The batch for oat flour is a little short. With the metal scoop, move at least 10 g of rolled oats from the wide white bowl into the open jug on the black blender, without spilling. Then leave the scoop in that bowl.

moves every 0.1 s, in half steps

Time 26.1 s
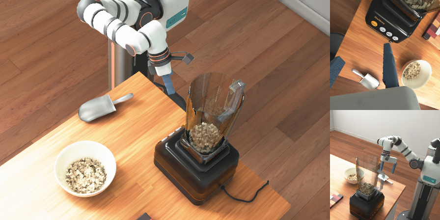C555 R537838504533590472503470405096e469807559

R501500502
R501496502
R502486501e501488498
R502474501e499476498
R501462502e499466498
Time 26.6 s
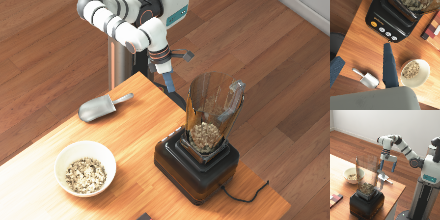C555 R536833504533590472502470405096e469804559

R501452502e502458501
R501450502e504456501
R503456503e500460500
R501458502e500460500
R502460501e499464498
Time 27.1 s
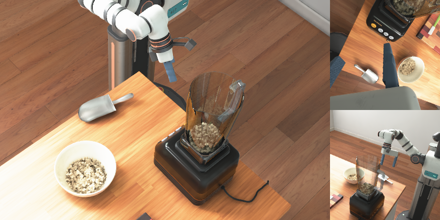C555 R536821504533590473502470405096e470791560

R502460501e499464498
R501460502e499462498
R501460502e499462498
R501460502e499462498
R501458502e501460498
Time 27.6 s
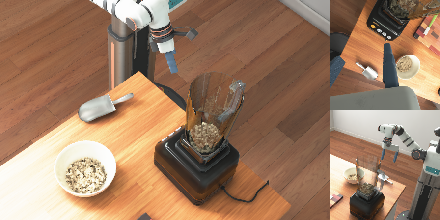C555 R536810504533590472502470405096e470780560

R502460501e499462498
R504460501e499462498
R503460503e499462498
R501462502e497464497
R501470502e493470494
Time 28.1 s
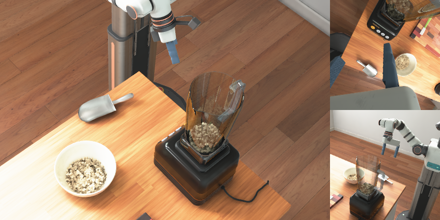C555 R536799504533590472502470405096e470769560

R501482502e495482494
hold
hold
hold
R501508502501500502500
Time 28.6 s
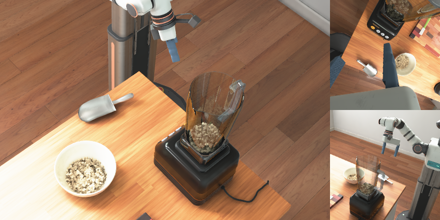C555 R536798504533590473503470405096e469767559

R494536505504500509500
R484576506508498521500
R474616511513496533500
R461650520515496542500
R447668532515492550500
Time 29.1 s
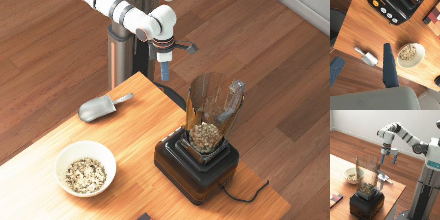C555 R529828507508598482512482402096e469775553

R437674546512488553500
R431670557508486552500
R429658565503482549500
R436638569496480543500e487594486
R449616568489480532500e487590500
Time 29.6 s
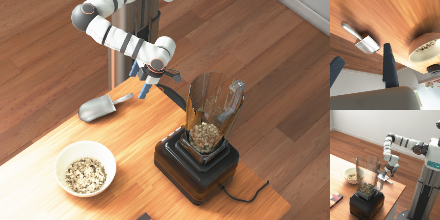C555 R511872522468593480534492406096e467799544

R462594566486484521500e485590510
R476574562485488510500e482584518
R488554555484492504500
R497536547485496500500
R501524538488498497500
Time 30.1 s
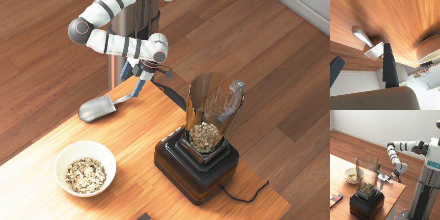C555 R506888537466586463543479412096e462822550

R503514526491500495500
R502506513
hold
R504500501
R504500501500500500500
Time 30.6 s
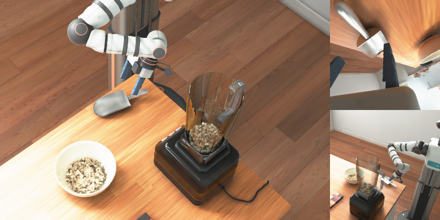C555 R506889539467586460542476413096e461825552

hold
hold
R504500501500500500460
R508504507501498498460
R515508513502498494460
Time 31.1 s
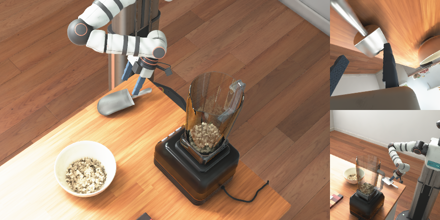C555 R507890540469586460543475413073e461826553

R526518526501496488460
R537528536503494484469
R541534539503492484500
R537534536503492484500
R526534524502496486500
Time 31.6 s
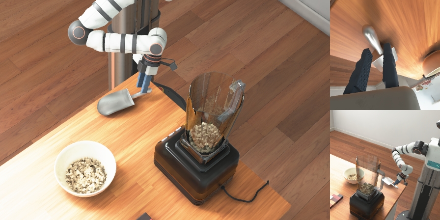C555 R516898549484590461544471415029e459840565

R516532511500498492500
R506528500
R501522496
R501514496
R502508499
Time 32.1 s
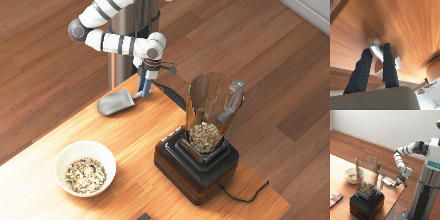C555 R516904548486591461543470415029e458844572

R502504501
hold
hold
R502500501500500500471
hold
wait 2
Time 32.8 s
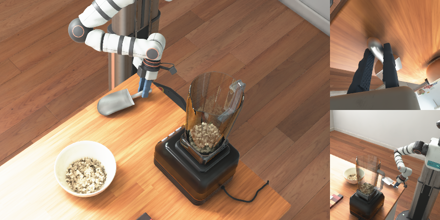C555 R516905548486591461543470415022e458844572

hold
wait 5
R504500501
hold
hold
R504492499502500501500
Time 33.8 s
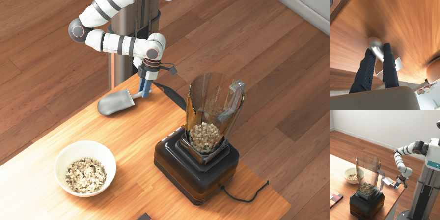C555 R516905548486591461543470415022e459845572

R508484494
R511474482502502501500
R514464473504502501500
R518452459504504501500
R521448443504506501500
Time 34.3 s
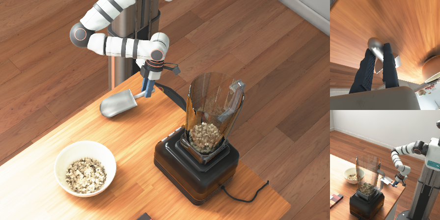C555 R519896542485592465542473413022e462839561

R523446429504506499500
R523446419503506497500
R521446414504508495500
R517446413504508493500
R511448414505508489500
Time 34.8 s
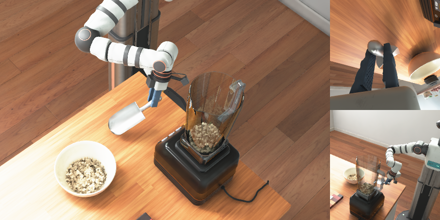C555 R524882520486595472534478409021e467830549

R504448414506510485500
R498446412507510483500
R492448412506510481500
R485448416504512478500
R478448419503514476500
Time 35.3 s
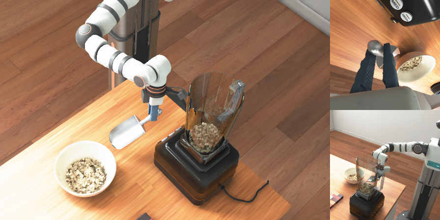C555 R523867496502598481521481404021e469821544

R471448419501514473500
R467450422500512471500
R464454429498512470500
R466458436498514470500
R467462442497514468500
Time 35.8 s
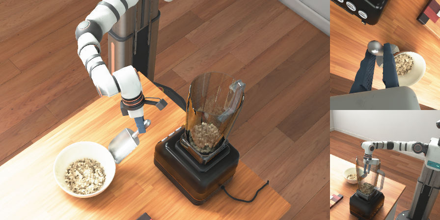C555 R514853475528594482503480402021e470817543

R468466451495514467500
R470470460496512472500
R476474468497510476500
R486484477496506484500
R493492488496504491500
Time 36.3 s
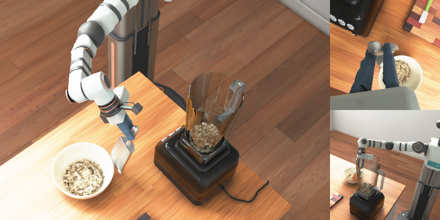C555 R507846464549584476488479403021e472816541

R497496497
hold
hold
R503498505
hold
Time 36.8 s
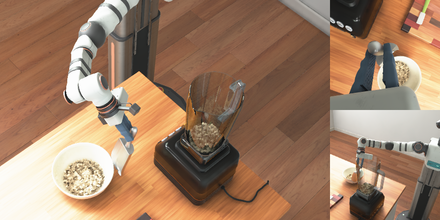C555 R506845463550583475487478403021e472817541

hold
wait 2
R500498506
R498498508
hold
hold
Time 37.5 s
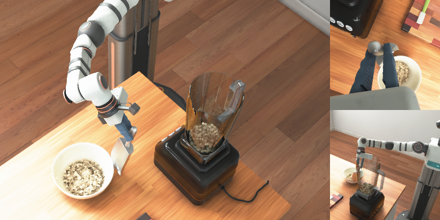C555 R506845464550583475487478403021e471816542

hold
R503494505
R503490505
R503482505
R503474505499502502500
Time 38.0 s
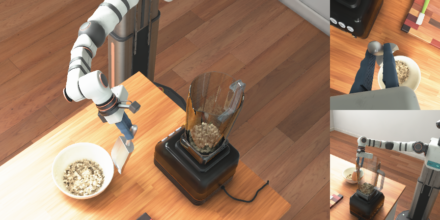C555 R506843464550583475487478403021e472816541

R501472504500502506500
R499474504502502509500
R499480504502502507500
R499488504501502504500
R499494504
